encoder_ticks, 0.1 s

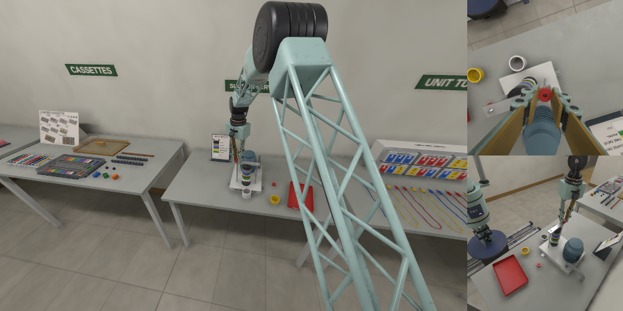R joints -22 45 83 0 52 -132, 858 331 246, 0 0 -100, 45 89 0, 27. Torso joints 148. Camera 67 224 834, 80 13 -58, 16 -99 0
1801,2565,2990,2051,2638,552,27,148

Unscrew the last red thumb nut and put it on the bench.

1801,2565,2990,2051,2638,506,38,148
